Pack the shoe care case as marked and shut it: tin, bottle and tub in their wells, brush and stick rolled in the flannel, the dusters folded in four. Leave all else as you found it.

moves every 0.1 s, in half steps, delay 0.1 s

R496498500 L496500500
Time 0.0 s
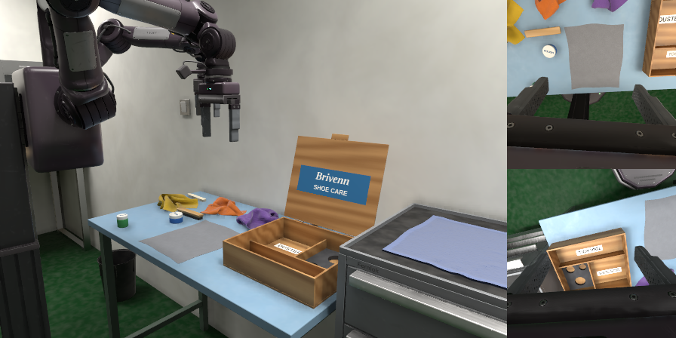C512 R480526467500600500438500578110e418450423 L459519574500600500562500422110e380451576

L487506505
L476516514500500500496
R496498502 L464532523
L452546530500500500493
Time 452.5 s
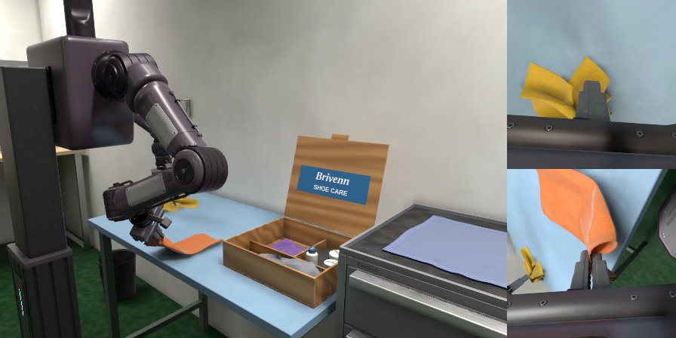C512 R427610520514575564468565431003e474536431 L406611633508599508407510464000e343495620

R501492502
hold
hold
hold
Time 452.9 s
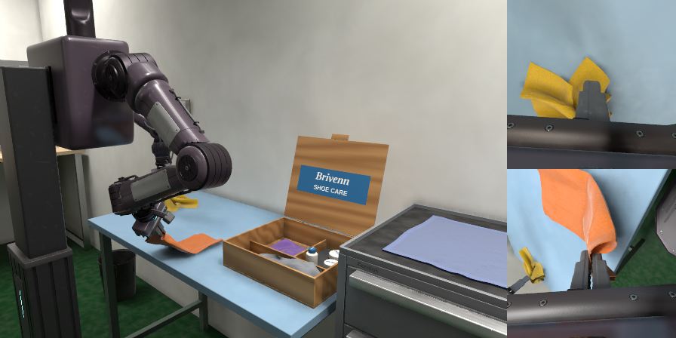C512 R427609520513576563468564430003e475535431 L406611633508599508407510464000e343495620

R504494505497500503500
R511486511492500507500
R518478517488500513500
R519472520485500517500
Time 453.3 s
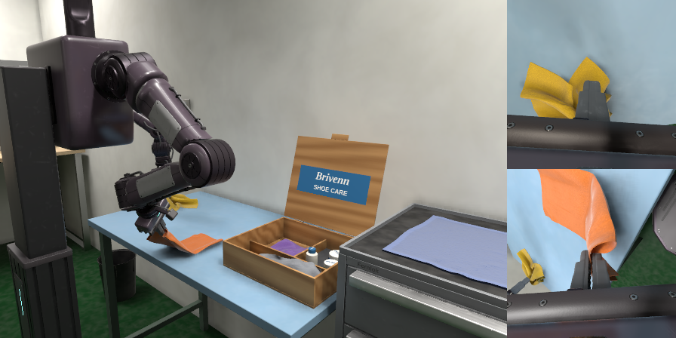C512 R429607522510579560465559428003e477533431 L406611633508599508407510464000e343495620

R519474520484500515500e542456513
R518478518486500514500e537460517
R516480517488500513500
R515486516486500514500
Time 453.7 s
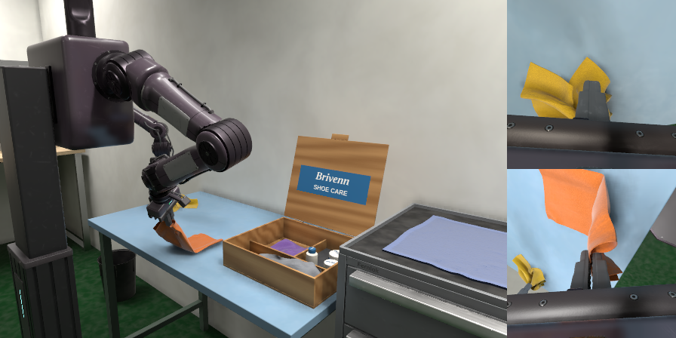C512 R434602527501586551459547422003e485524433 L407611633508599508407510464000e343495620

R518490517484498515500e527492539
R521494515483500516500e527500551
R525498520479500517500e522510560
R528502525478500520500e517514564
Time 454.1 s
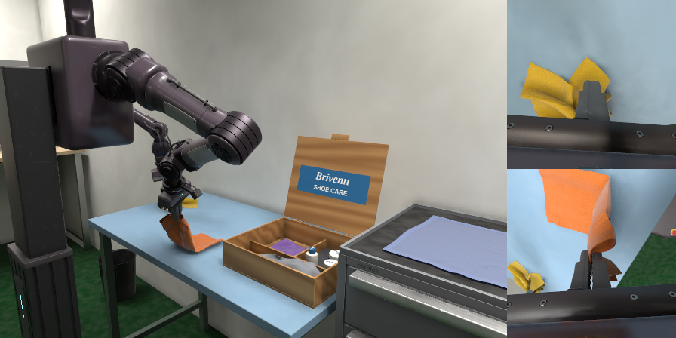C512 R439600533490591540454531417003e491522443 L406611633508599508407510464000e343495620

R528506527476500521500
R528508525476500521500
R526508526477500522500
R526510526479500522500e511500565
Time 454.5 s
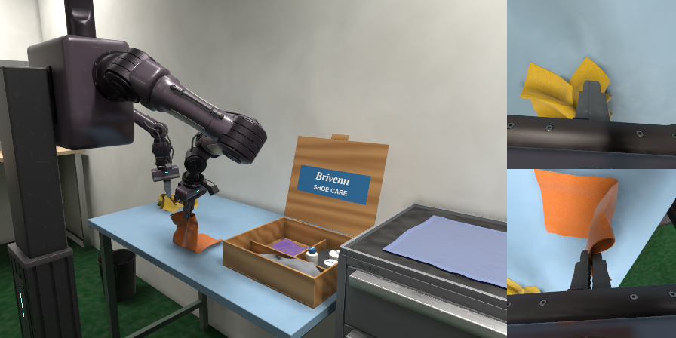C512 R446601539475594524451508413003e494525456 L406611633508599507407510464000e342495620

R528512525478500520500
R528516525478500520500
R525524524480500521500
R525530524482500518500e496502571
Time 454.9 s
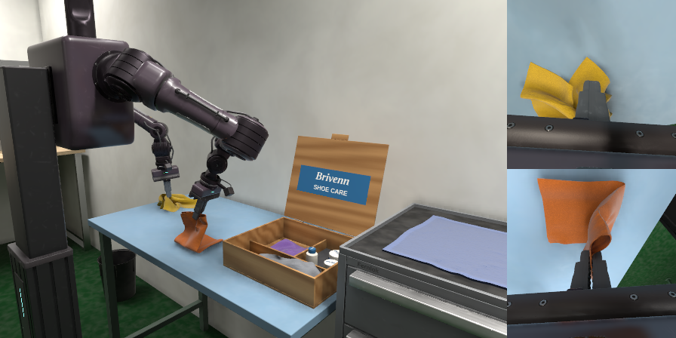C512 R452605546460591508451486414003e494526470 L406611633508599508407510464000e342495620

R521532520483500516500e497492572
R518530517486500512500e496488564
R513524510489500511500e495490552
R509514505494500507500e495494536
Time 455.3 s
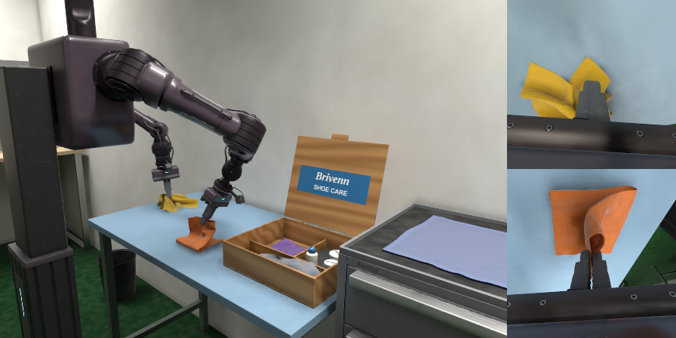C512 R456612550451587498453472416003e494524481 L406611633508599508407510464000e342495620

R504506500496500502500
hold
R499500498500500500500
hold
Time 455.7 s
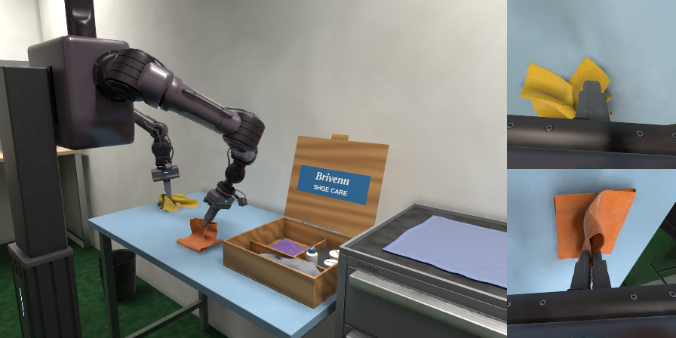C512 R457613550449586496454469417003e493523485 L406611633508599508407510464000e342495620

hold
hold
hold
hold
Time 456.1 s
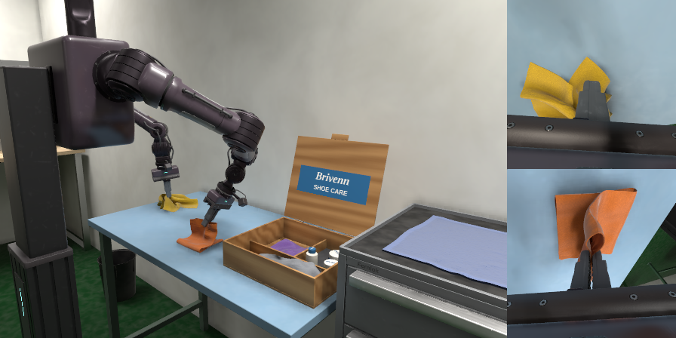C512 R457613550449586496454469417003e493524485 L406611633508599507407510464000e342495620

R502500499499500503500
R505504502495500504500e496492528
R507508506492500507500e492490544
R508512510490500508500e484494552
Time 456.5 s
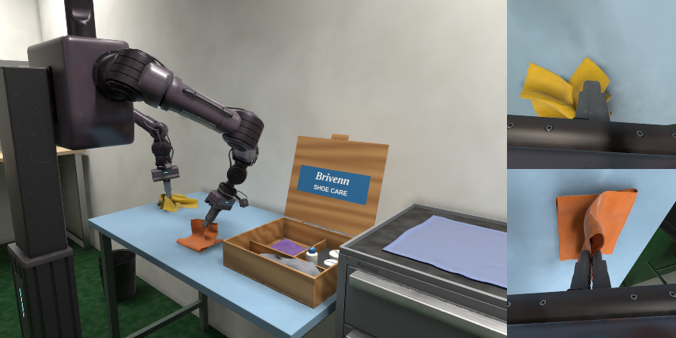C512 R457614551447584494455466418003e493523487 L406611633508599508407510464000e342495620

R505518507491500510500e478498557
R504520505491500510500e471500557
R503522503492500507500e469502556
R503522501495500504500e472504548
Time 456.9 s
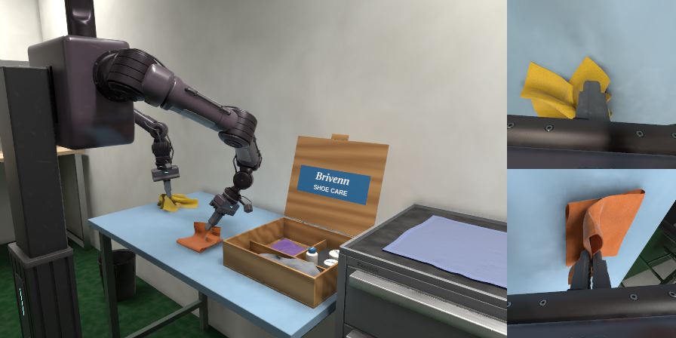C512 R459619553440579488458456421003e487522501 L406611633508599507407510464000e342495620

R502520499497500503500e472504542
R501518497497500503500e471504540
R499514498496500502500e475500534
R499508498
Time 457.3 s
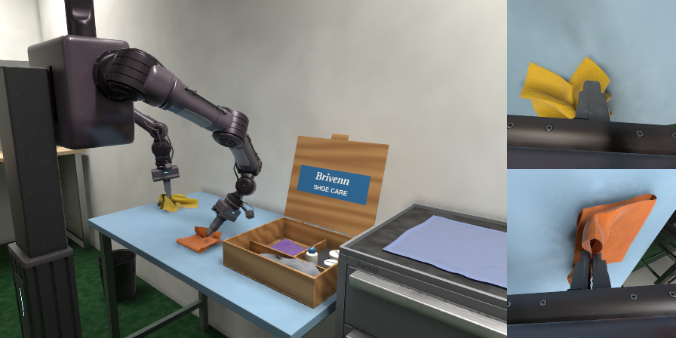C512 R459624554438577486459453422003e483523508 L406611633508599507407510464000e342495620

hold
R498500494
hold
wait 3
R497498493
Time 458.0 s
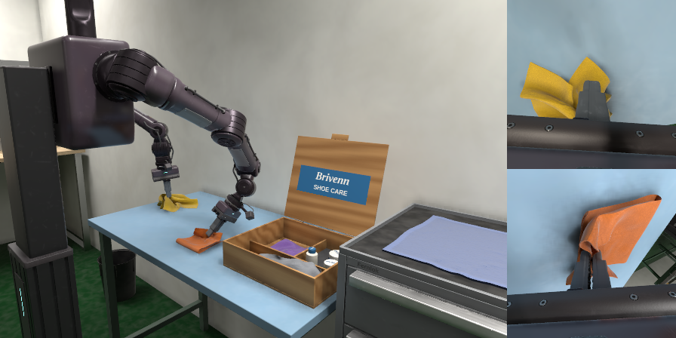C512 R459624554438577485459453422003e482523508 L406611633508599507407510464000e342495620

R498496490
hold
hold
R497498497
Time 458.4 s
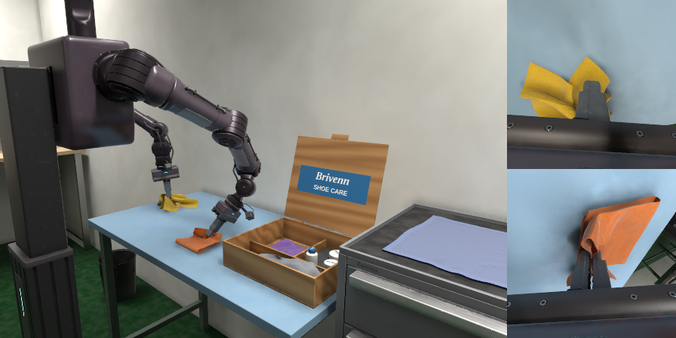C512 R459624553438577485459453422003e483523507 L406611633508599507407510464000e342495620

hold
hold
R495498493
R494498490501500502517
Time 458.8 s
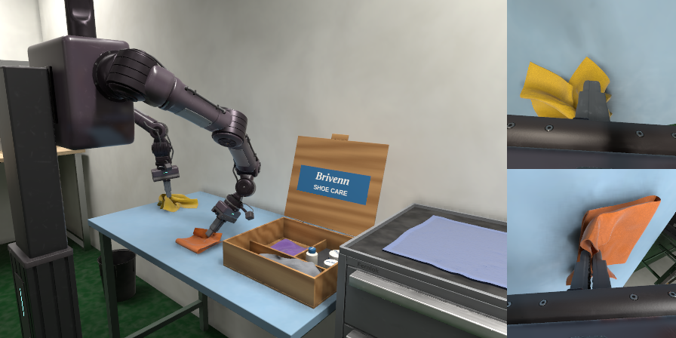C512 R459624553438577485459453422003e483523508 L406611633508599507407510464000e342495620

R494498490
R494496491500500500500
R495494489
R495492489
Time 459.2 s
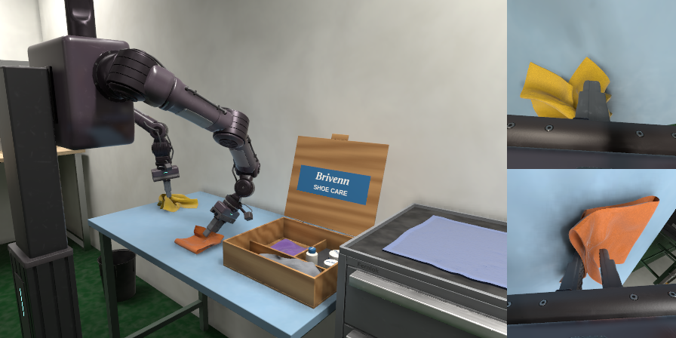C512 R458624552438577485459452422020e485523505 L406611633508599507407510464000e342495620

R495492489
hold
R498496494
hold
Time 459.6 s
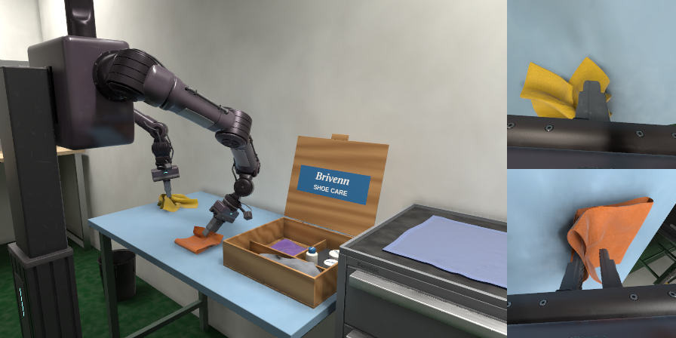C512 R458623551438577485459452422020e486523503 L406611633508599507407510464000e342495620

hold
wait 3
R499498498
hold
hold
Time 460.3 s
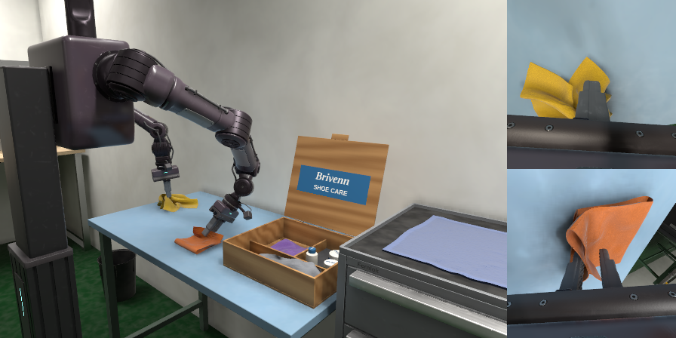C512 R458623551438577485459452422020e486523503 L406611633508599507407510464000e342495620

hold
R503496501505500496500
R507492506510500492503
R513488510514500486500
R512484513517500482506e527480465
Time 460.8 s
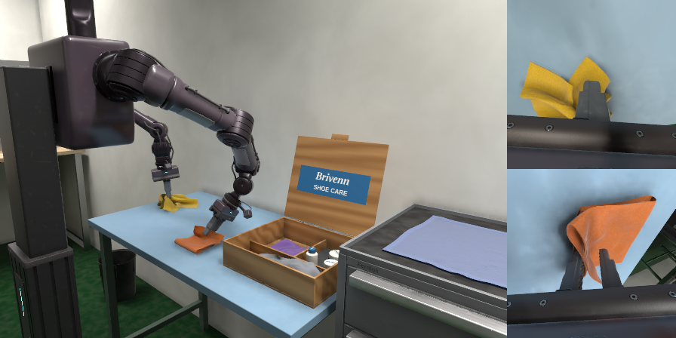C512 R459622552442580489457458420020e489521499 L406611633508599507407510464000e342495620

R507480506513502478500
R502478499506504472512
R497474499501506470500
R496470500499506470506
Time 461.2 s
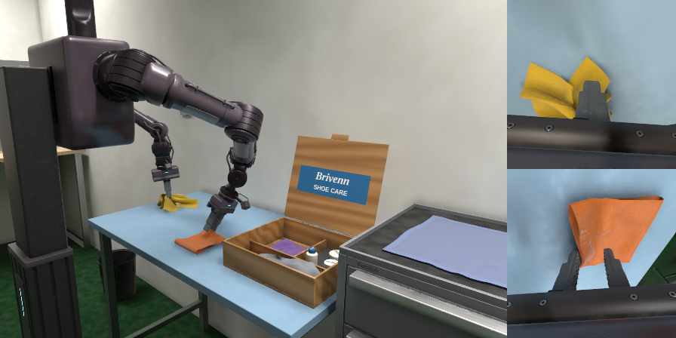C512 R460618554455589496450471418032e494518492 L406611633508599507407510464000e342495620

R497472497499506470500
R498476496499508470505
R496482495497514476500
R493486494496518480504
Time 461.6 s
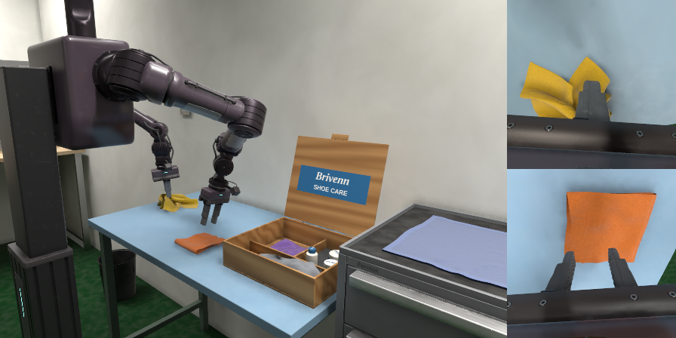C512 R459612554477597497441484421043e496514491 L406611633508599507407510464000e342495620

R493490492497524486500
R493492492499528492505
R492492490500530494500
R489492489499530492505
